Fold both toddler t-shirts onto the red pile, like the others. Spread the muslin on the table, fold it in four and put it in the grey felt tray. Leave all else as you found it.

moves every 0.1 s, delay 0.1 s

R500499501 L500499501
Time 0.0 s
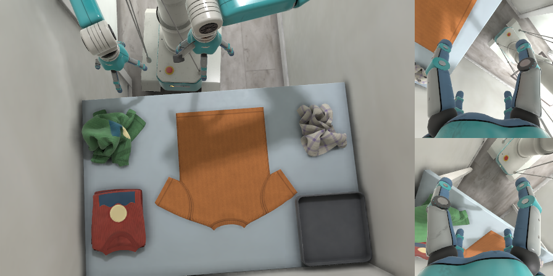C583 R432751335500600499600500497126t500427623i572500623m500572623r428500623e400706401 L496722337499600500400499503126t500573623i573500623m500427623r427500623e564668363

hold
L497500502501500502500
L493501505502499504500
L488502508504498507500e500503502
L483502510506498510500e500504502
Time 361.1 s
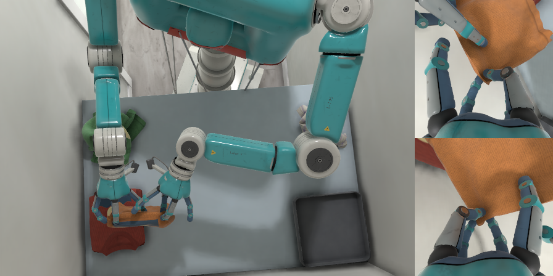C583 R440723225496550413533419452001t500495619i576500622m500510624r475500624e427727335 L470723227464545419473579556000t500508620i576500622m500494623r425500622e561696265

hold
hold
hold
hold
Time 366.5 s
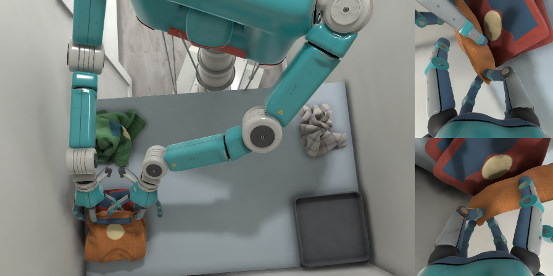C583 R414758223495570429534434433001t500495619i576500622m500510624r475500624e414724334 L445758226463564433472562574000t500508619i576500622m500494623r425500622e532705281

R499507513506501500500 L500507512506500501500
R499507513507500500500 L500508512506500500500
R499508512507500501500 L499508513507500500500e499500501
R500508511506500501500 L499507512506500501500t500475479
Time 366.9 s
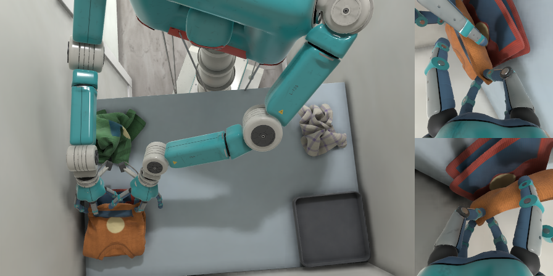C583 R414762229494577436534441427001t500495619i576500622m500510624r475500624e414724336 L444762231463570439472554579000t500507619i576500622m500494623r425500622e532706282

R500507510506500500500 L500506509505500501500
R499504508504500500500 L500505508505500500500
R500502505503500500500 L500502505503500500500
R500501503 L500501503
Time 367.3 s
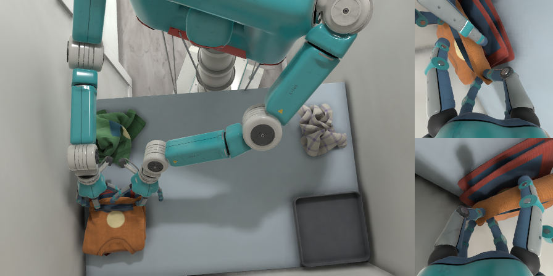C583 R414765232494581441535447423001t500495619i576500622m500510624r475500624e413725336 L444765235462574444472548583000t500507619i576500622m500494623r425500622e532707282

hold
hold
hold
hold
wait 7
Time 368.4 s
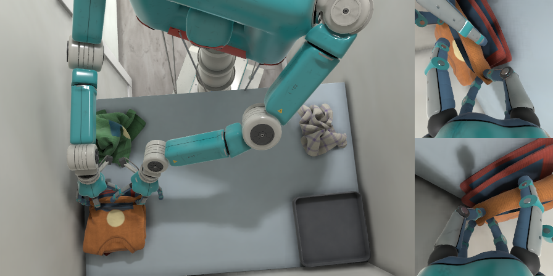C583 R414766232494581442535448422001t500495619i576500622m500510624r475500624e413725336 L444766235462574445472548583000t500507619i576500622m500494623r425500622e532707283

hold
hold
hold
hold
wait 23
